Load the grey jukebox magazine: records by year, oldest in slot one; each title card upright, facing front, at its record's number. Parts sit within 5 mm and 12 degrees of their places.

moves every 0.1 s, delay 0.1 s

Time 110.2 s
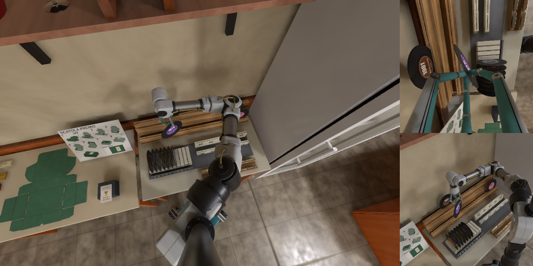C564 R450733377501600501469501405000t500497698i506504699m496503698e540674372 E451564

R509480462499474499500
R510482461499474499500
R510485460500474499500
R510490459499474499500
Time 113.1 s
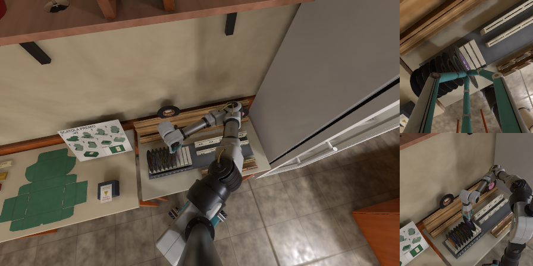C564 R458757344503600500569498428000t500497698i506504699m496503698e544684369 E451564

R498503498
R499504498
R500506498
R500509498
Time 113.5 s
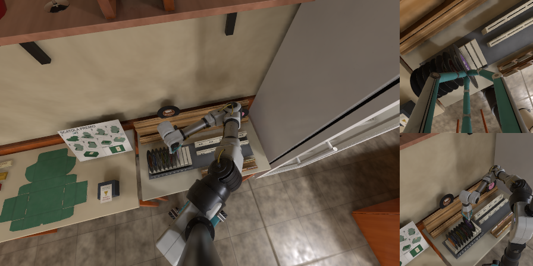C564 R458759344503600500570498428000t500497698i506504699m496503698e543684369 E451564

R500512498
R500518498
R500524498
R500528498
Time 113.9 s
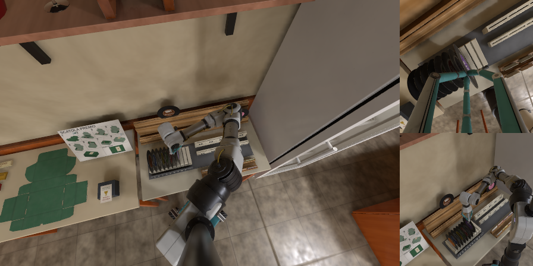C564 R458763344503600500570498428000t500497698i506504699m496503698e543687368 E451564

R500528499
R500523499
R500517499
hold
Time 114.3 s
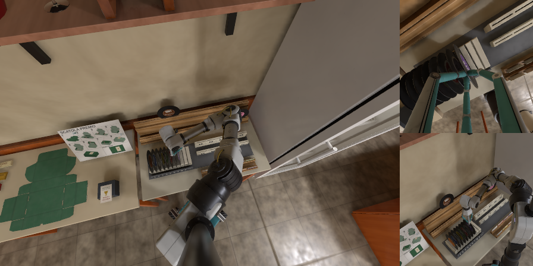C564 R458771344503600500570498428000t500497698i506504699m496503698e543689367 E451564

R500504498
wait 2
Rt500514494i482489492m517490492
Rt500505499i494496498m506496498
R500499498t500499500i501500500m499500500
R500497498t500499500i501501500m499501500
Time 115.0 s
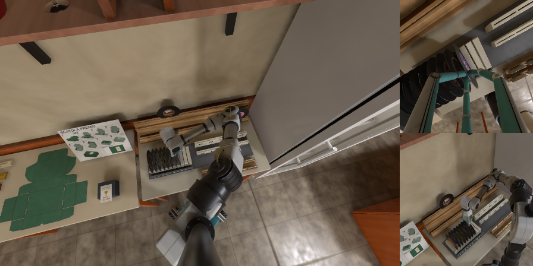C564 R457773344503600500570498428000t500496699i507505699m495503699e543690367 E451564

R500491499t500498500i501501500m499501500
R502481500t500498500i501501500m499501500
R508469504t500493500i504502500m496502500
R517461510500501500500t500488500i509505500m490505500
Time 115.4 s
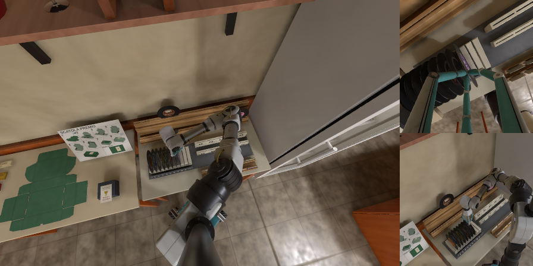C564 R458771344503600500570498428005t500493699i509506700m493505699e543690367 E451564

R532463520500504500500t500487500i510505500m489506500
R545470530500508500500t500491500i506503500m492504500
R556479537500513500500
R560485540500517500500m498501500
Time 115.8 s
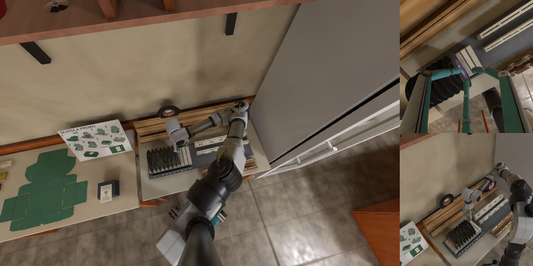C564 R467760351502600500566499425030t500478699i519511700m482511699e553681368 E451564

R561488541501521500500
R560491540501524500500
R560492540501526500500
R560494540501526500500
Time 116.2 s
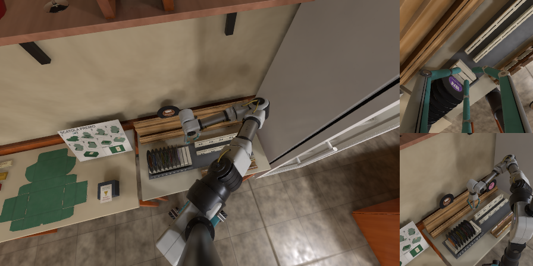C564 R485757364502600500548499412032t500478699i519511700m480512699e571666362 E451564

R559494540501526500500
R559495540501526500500
R559495540501527500500
R560496539501527501500e526468474
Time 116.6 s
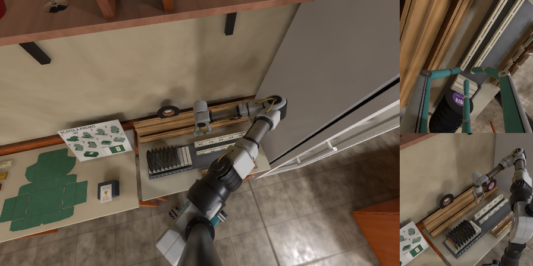C564 R503756377502600500522500402032t500478699i519511700m480512699e583652354 E451564

R560496540501527501500
R560496540501526501500
R560497540500526500500
R560498540500527500500
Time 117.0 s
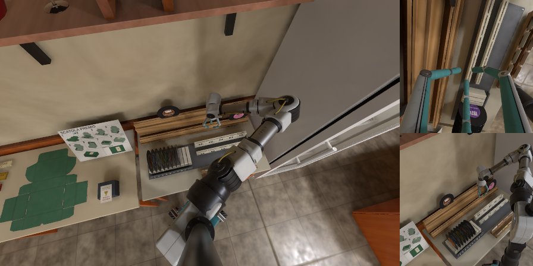C564 R521756390501600500494500400032t500478699i519511700m480512699e591643347 E451564

R559498539500527500500
R559498539501527500500
R560498539501526500500
R559499540501526500500
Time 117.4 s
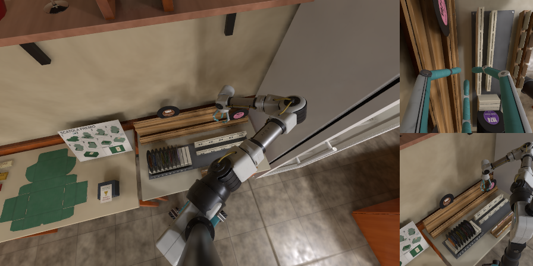C564 R539756403500600499465500406032t500478699i519511700m480512699e594639343 E451564

R560500540501526500500
R560501541501526500500
R561502541501523500500e495514509
R561504541500520500500e492520513
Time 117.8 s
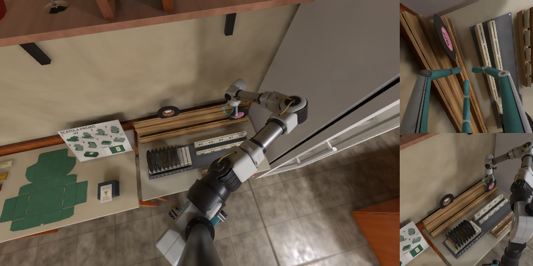C564 R558756416500600500441500419032t500478699i519511700m480512699e594638342 E451564

R558507539500515500500
R552510534500510499500
R539513525501506499500
R525513516
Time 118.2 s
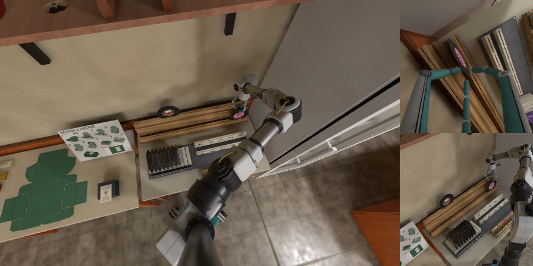C564 R575759428499600499429499430032t500478699i519511700m480512699e591643345 E451564

R513510507
hold
hold
hold
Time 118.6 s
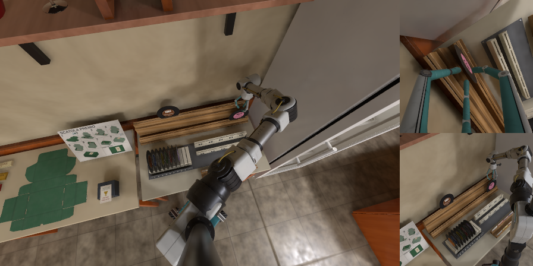C564 R580762431500600500428500431032t500478699i519511700m480512699e589646348 E451564

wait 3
R499498498
hold
hold
R499504498t500504500i496497500m503498500
R500510498
R500516498t500504500i496497500m503498500
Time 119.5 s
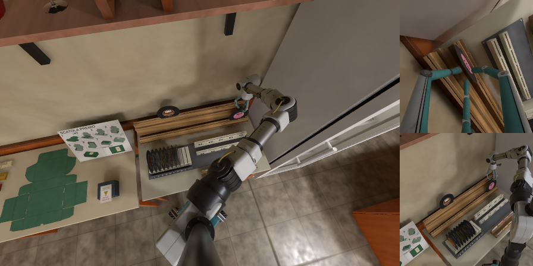C564 R580763431500600500428500431027t500480699i517510700m482511699e589646348 E451564

R500517499t500504500i496497500m503498500
R500515498i495498500m503498500
R499511498t500504501i495498500m503498501
R499506498t500504501i495498500m503498501
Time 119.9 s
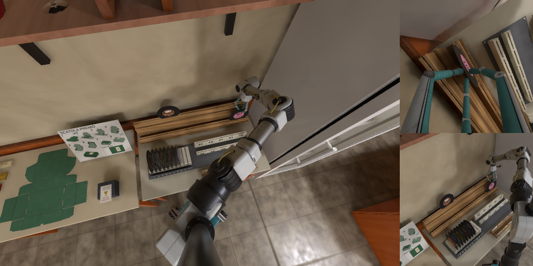C564 R580768431500600500428500431017t500485699i511507700m486508699e588648349 E451564

R500502498t500505500i496497500m504498500
Rt500506500i496497500m505497500
Rt500506500i496497500m505497500
Rt500506500i499500500m505497500
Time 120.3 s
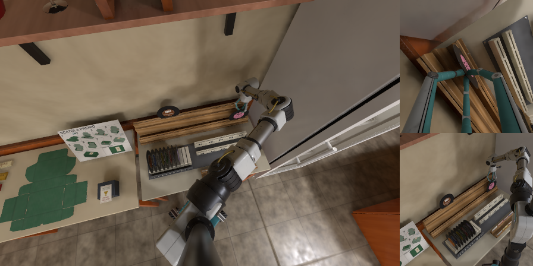C564 R580770431500600500428500431005t500491700i507504700m491505700e587649350 E451564

Rt500506499i500500499m505497499
Rt500503499i496497499m503499499
Rt500508496i486491494m510494495
Rt500515493i477486489m519489490
R499498498t500519491i473484486m524487487
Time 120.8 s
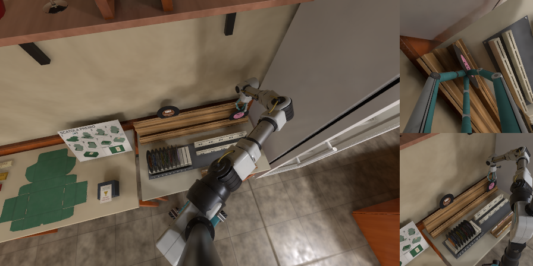C564 R580770431500600500428500431000t500495700i507504700m494503699e587649350 E451564

R499496498m523487488
R499494498
R500486498t500517493i475485487
R500477498
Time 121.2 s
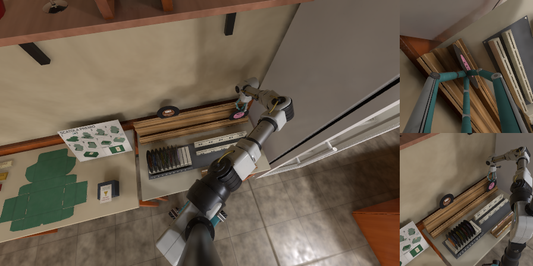C564 R580769431500600500428500431000t500496699i506504700m496503698e587649350 E451564

R500460498
R497447496500499500500
R488438490500497500500
R477438481500494500500t500518492
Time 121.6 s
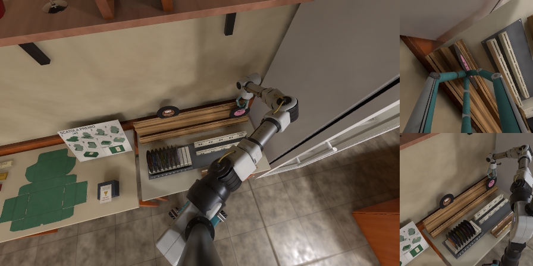C564 R579758431500600500428500431000t500496699i506504699m496502698e590645347 E451564

R463447471500490500500
R452459463499486500500
R444472457499481500500e509488486
R440482456499477500500e507493489
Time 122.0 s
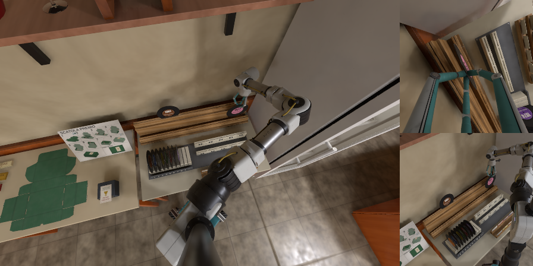C564 R568742423500600500436501423000t500496698i506505699m496502698e595637340 E451564

R440489455499475499500e504498494
R440493455499474500500
R440496455499473500500
R440499455499473500500
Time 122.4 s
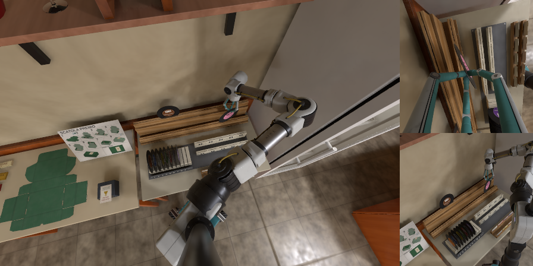C564 R550739410501600500458501409000t500496698i506505699m496502698e597634336 E451564

R440501455499473500500
R439502455499473500500
R440502455499473500500
R439503455499473500500
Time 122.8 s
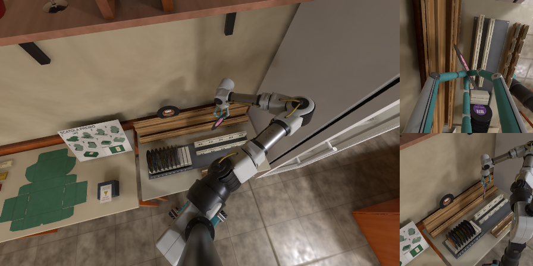C564 R532739396502600500486500401000t500496698i505505699m496502698e596634338 E451564

R440504455498473500500
R440505455498473500500
R440506455498473500500
R440506455499473500500
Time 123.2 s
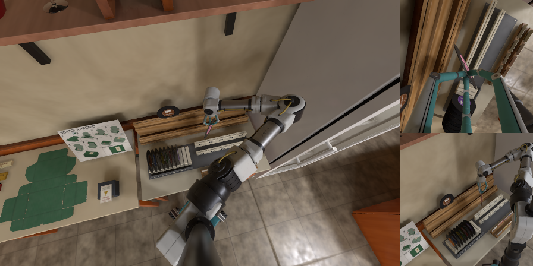C564 R514741383503600499515498401000t500496698i505505699m496502698e592640345 E451564

R440507455499473500500
R440508455499473500500
R440509455498474500500
R440509455498474501500
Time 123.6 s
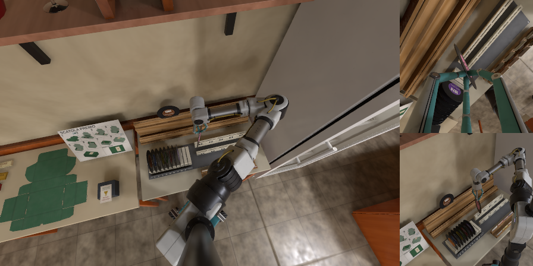C564 R496744369504600499542497409000t500496698i505505699m496502698e583651354 E451564

R440511454498477501500e449548527
R440513454499479501500e444549524
R443516457500484500500e443545521
R449518461500489500500
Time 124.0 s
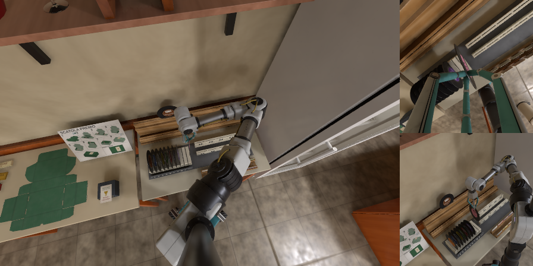C564 R477748356504600498563496423000t500496698i505505699m496502698e568667364 E451564

R462519470500494500500
R475518480
R487515488
R495511494
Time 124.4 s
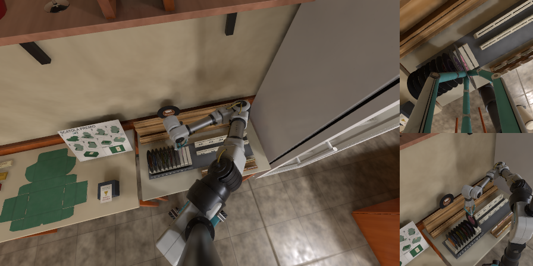C564 R466754347504600498569495428000t500496698i505505699m495502698e553679368 E451564

R498508497
R500505498
R500503498
R500502498
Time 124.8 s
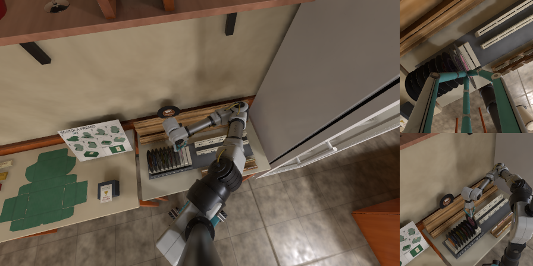C564 R465757347504600498569496428000t500496698i505505699m496502698e551681368 E451564

hold
hold
hold
R500499499
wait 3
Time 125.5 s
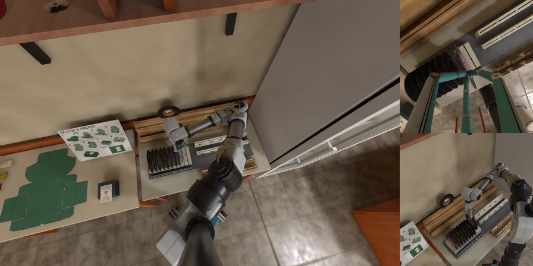C564 R465757347504600498569496428000t500496698i505505699m496502698e551682367 E451564

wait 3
R499502498500496499500
R497505497500492498500
R497506497501492498500
R498505497
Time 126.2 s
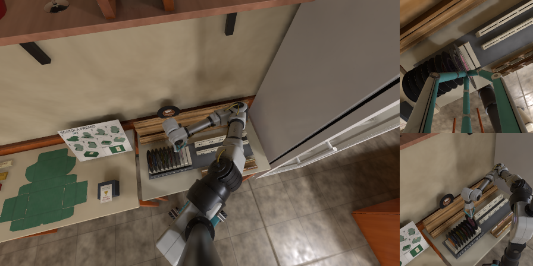C564 R465758346505600498572495431000t500496698i505505699m496502698e550682368 E451564

R499505498
R500505498
R500508498
R500512499
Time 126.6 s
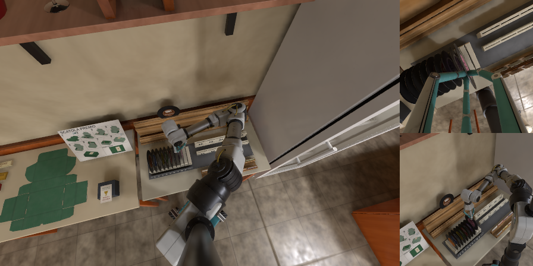C564 R465760346506600499574495433000t500496698i505505699m495502698e549684368 E451564

R500519498
R500524498
R500528498
R500528499
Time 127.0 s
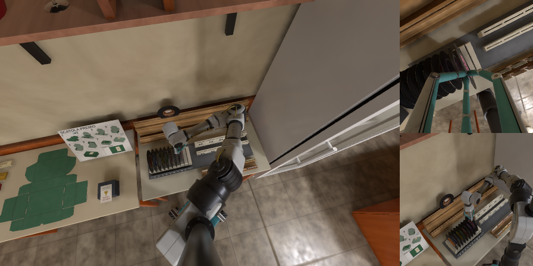C564 R465766346506600499574495433000t500496698i505505699m495502698e549686367 E451564

R500523499
R500517498
R500509498
R500504498
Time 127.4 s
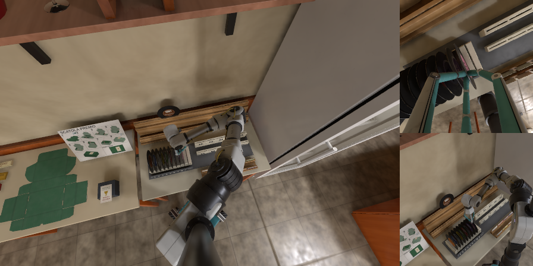C564 R465774346506600499574495433000t500496698i505505699m495502698e549689366 E451564

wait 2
Rt500514494i481488491m517490492
R501500498t500505499i493496498m506497498
R501499498t500499500i501500500m499500500
R501498498t500499500i501501500m499501500
R500491498t500499500i501501500m499501500
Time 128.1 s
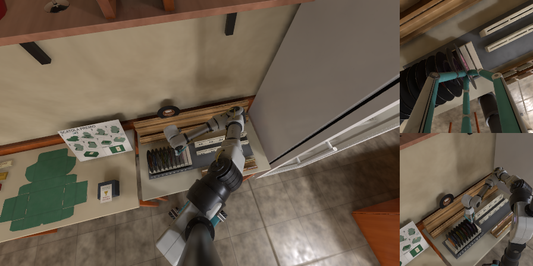C564 R465774346506600499574495433001t500494699i507505700m494503699e549689366 E451564

R500482499t500498500i501501500m499501500
R499466501500501500500t500494500i504502500m496503500
R498453505500503500500t500488500i509504499m490506500
R495447514500510500500t500487500i510505499m489506500
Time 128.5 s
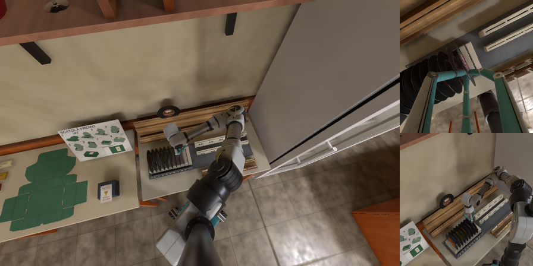C564 R465768347506600499574495433010t500489699i511507700m491506699e549688366 E451564

R492447523501516500500i507503500
R490455529501522500500t500496500
R489464531501524500500m499501500
R489472531501525500500
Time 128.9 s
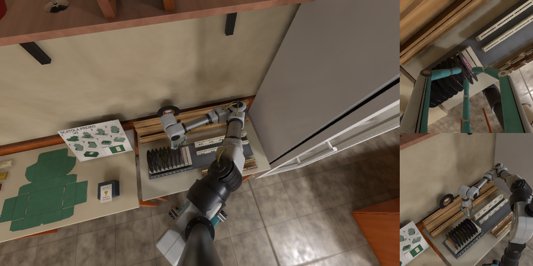C564 R462753354505600499562496421031t500478699i519511700m481511699e549682368 E451564

R489476531502526500500
R488478531502526501500
R488480532502526501500
R488481533502526501500
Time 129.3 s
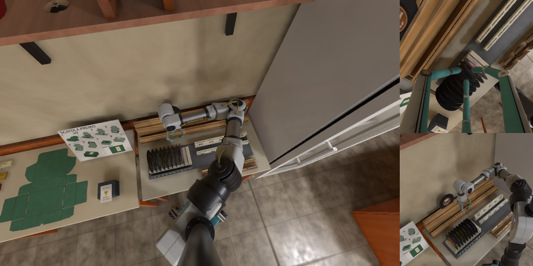C564 R459746364505600499538497408031t500478699i519511700m481511699e547679370 E451564

R489483533502526500500
R489483534501526500500
R488484534501526501500
R488485534501526501500
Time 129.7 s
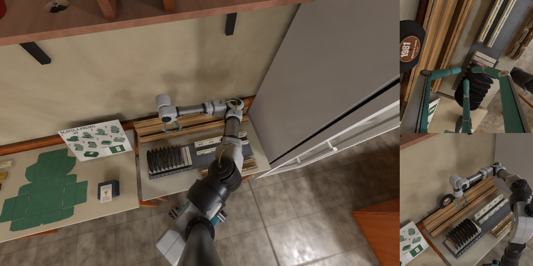C564 R454740376504600499508498400031t500478699i519511700m481511699e543678371 E451564

R488485534502526501500
R488485534502526501500
R487486534502526501500
R488486535501526501500e485494504
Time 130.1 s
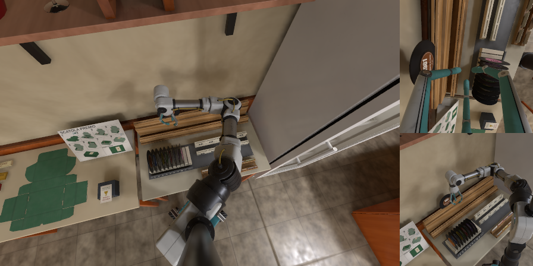C564 R451737385502600499483499401031t500478699i519511700m481511699e539678371 E451564

R488487535501526501500
R488487535501526501500
R488488535501526501500
R487488537501526501500
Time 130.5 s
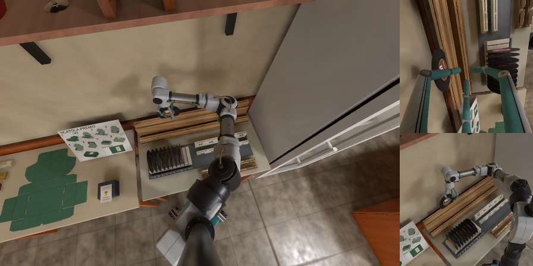C564 R447733397501600499457500410031t500478699i519511700m481511699e534676372 E451564

R486490539501525501500
R484493543501523500500
R484497544501519500500
R487503536501513500500
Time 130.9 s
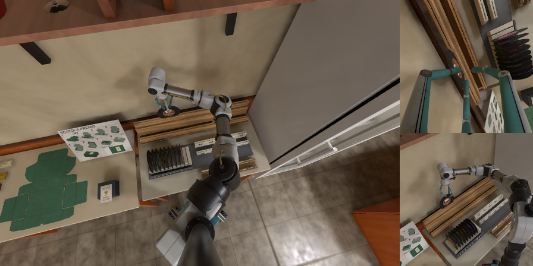C564 R442731411500600499433499426031t500478699i519511700m481511699e523675373 E451564

R491508524
R496508512
hold
hold
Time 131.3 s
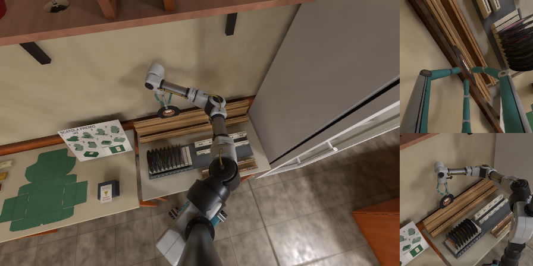C564 R440733418500600499428500430031t500478699i519511700m481511699e519676373 E451564

hold
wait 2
R500504499t500504501i495497500m503498501
R499510499
R499516499t500505500i495497500m504498500
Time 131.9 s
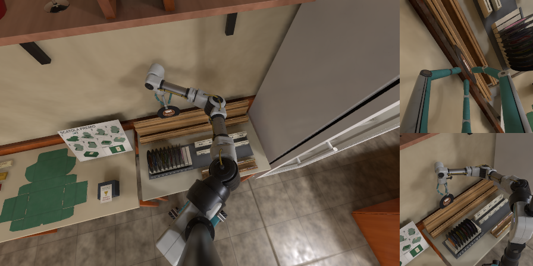C564 R440734418500600500428500430029t500479699i518511700m482511699e519676373 E451564

R499517499501501500500t500506500i495497500m505497500
R499515499t500506500i495497500m505497500
R500510498t500505500i495497500m505497500
R500505498t500506500i495497500m505497500
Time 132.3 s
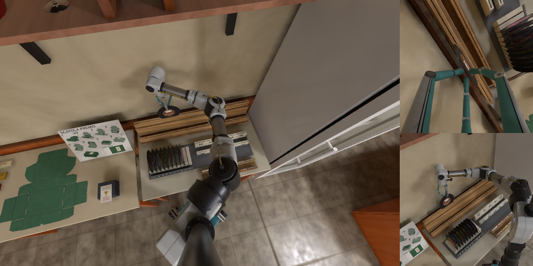C564 R439739418500600500428500431014t500487700i511506700m488507700e519678372 E451564

Rt500506500i495497500m505497500
Rt500506500i495497500m505497500
Rt500506500i499500500m505497500
Rt500505498i494496497m505497498
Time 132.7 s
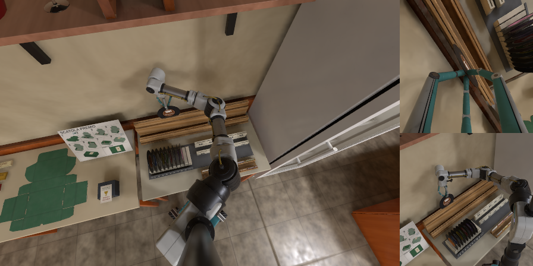C564 R439740418500600500428500431002t500493700i507504701m493504700e519679372 E451564

Rt500511495i485491493m513493494
Rt500517491i476486488m521488488
Rt500519491i474485487m523487487
Rm523487488
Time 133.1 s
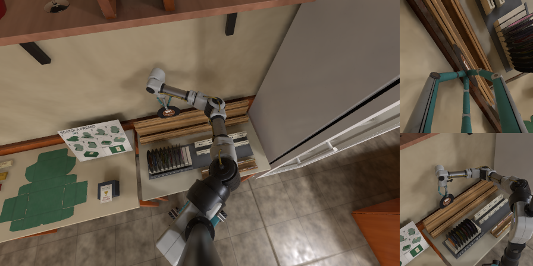C564 R439741418500600500428500431000t500496699i506504700m496502699e519679372 E451564

hold
R500497498
R500494498
R500487498
R500477498
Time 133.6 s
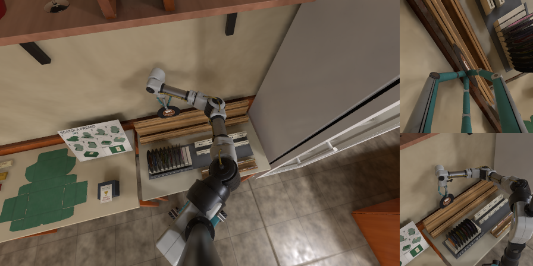C564 R439740418500600500428500431000t500496698i506504700m496502699e519679372 E451564

R501462498
R502448497500499500500
R510440489500495500500e509470507
R519441480499490500500e523466507
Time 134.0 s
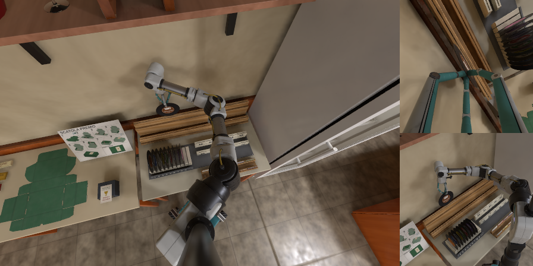C564 R439729418500600500428500431000t500496698i506504700m496502699e518676373 E451564

R528453470499484499500e538466505
R534469463498479499500e544474502
R535484460498476499500
R533495459498474499500
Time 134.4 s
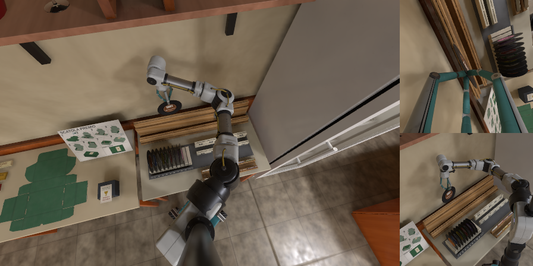C564 R447715410501600500441500420000t500496698i506504700m496502699e528666375 E451564

R531501459498474499500
R530505459497473499500
R528507460497473499500
R527510459497474499500
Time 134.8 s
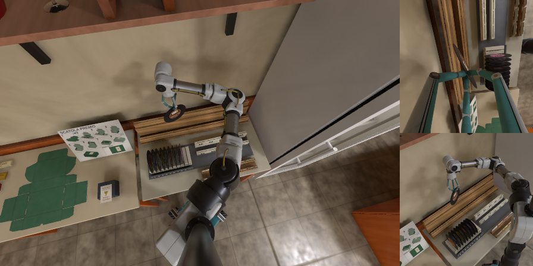C564 R457716398502600498465499406000t500496698i506504700m496502699e540664374 E451564

R525512459498474500500
R523514459498474500500
R522515459498474500500
R520517458497474500500
